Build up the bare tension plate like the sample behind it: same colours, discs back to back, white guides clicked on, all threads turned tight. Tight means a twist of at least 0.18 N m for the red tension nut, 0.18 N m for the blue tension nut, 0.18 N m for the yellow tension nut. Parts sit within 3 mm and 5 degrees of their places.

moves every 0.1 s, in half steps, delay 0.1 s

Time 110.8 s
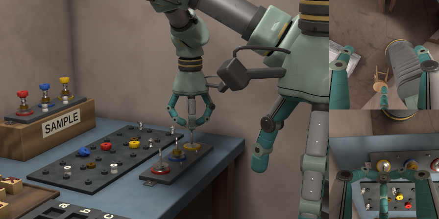C516 R518599556500600500413500451028t500477632i519510632m480510632e501499502 L540551363500600500442500581142t500582647i571459647m429459647e597508325

R503550501
R503550501
R503542501e493522520
R502528499
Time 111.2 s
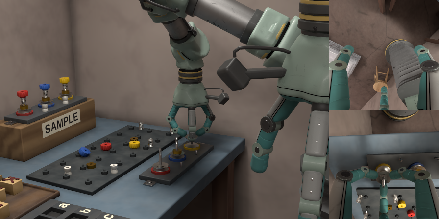C516 R518608556500600500413500451028t500477632i519510632m480510632e499505506 L540551363500600500442500581142t500582647i571459647m429459647e597508325

hold
hold
hold
hold
Rt500503499i496498498m504498498
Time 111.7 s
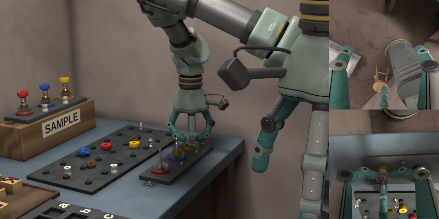C516 R518610556500600500413500450028t500477632i518510632m480510632e499505507 L540551363500600500442500581142t500582647i571459647m429459647e597508325

Rt500501500i499500500m501500500
Rt500498500i501501500m499501500
Rt500497500i503502500m497502500
Rt500496500i504502500m496502500
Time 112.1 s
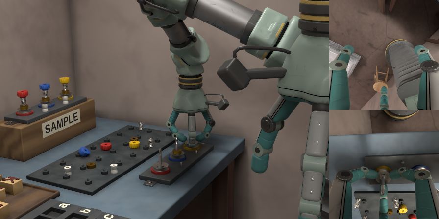C516 R518610556500600500413500451031t500475632i519511632m479510632e499505507 L540551363500600500442500581142t500582647i571459647m429459647e597508325

Rt500496500i506503500m496503500
Ri504503500
Rm498502500
hold
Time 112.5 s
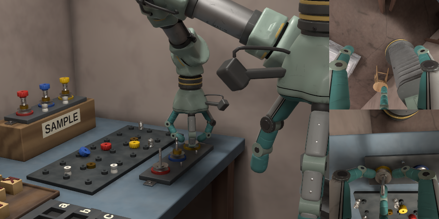C516 R518610556500600500413500451041t500471632i525514632m475514632e499505507 L540551363500600500442500581142t500582647i571459647m429459647e597508325

hold
R503488501
R503474501
R503448501
R504416498
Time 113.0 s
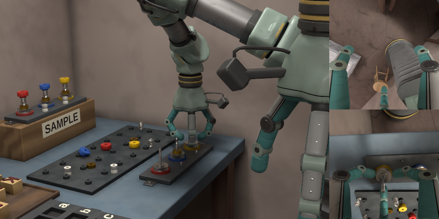C516 R518607557500600500413500451042t500471632i525514632m475514632e500504506 L540551363500600500442500581142t500582647i571459647m429459647e597508325

R483404489
R452416474
R416442459
R390470448e482512408
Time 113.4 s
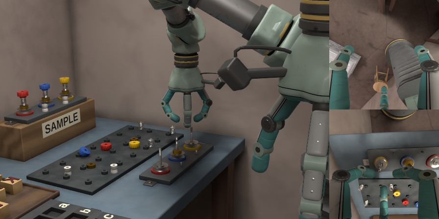C516 R514595554500600501413500451042t500471632i525514632m475514632e501498499 L540551363500600500442500581142t500582647i571459647m429459647e597508325

R376488442
R371496438
R370500436
R370500436
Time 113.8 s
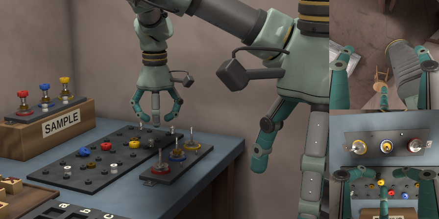C516 R494593546500600501413501451042t500471632i525514632m475514632e498502485 L540551363500600500442500581142t500582647i571459647m429459647e597508325

R370502436e482546441
R370502436
R374506439
R380516442
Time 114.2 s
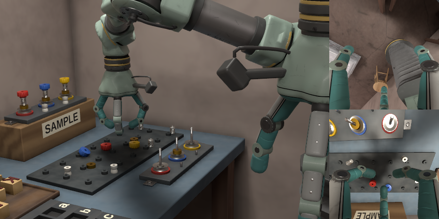C516 R470594534500600501413501451042t500471632i525514632m475514632e494511473 L540551363500600500442500581142t500582647i571459647m429459647e597508325

R405530454
R440544469
R474544485
R493532495
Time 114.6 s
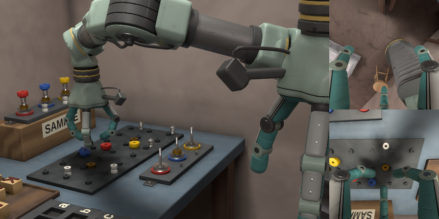C516 R457600528500600501413501451042t500471632i525514632m475514632e491520470 L540551363500600500442500581142t500582647i571459647m429459647e597508325

R502516499
hold
hold
hold
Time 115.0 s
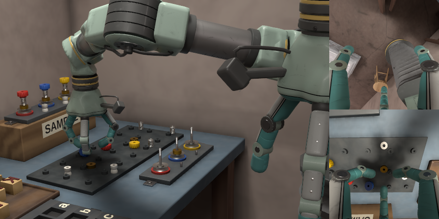C516 R457602528500600500413500451042t500471632i525514632m475514632e491521470 L540551363500600500442500581142t500582647i571459647m429459647e597508325

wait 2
R503508501t500506500i496498500m504498500
R503520501e496512505
R503538501i496498500m504498500
R502550499t500498500i500499500m500501500
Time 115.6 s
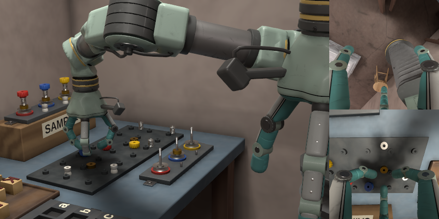C516 R457604529500600500413500450035t500475632i522513632m477513632e490522470 L540551363500600500442500581142t500582647i571459647m429459647e597508325

R503550501t500500499i497498499m503499499
R502542499t500501500i498499500m502499500
R503524501t500501500i498499499m502499499
Rt500504499i495497498m505497498
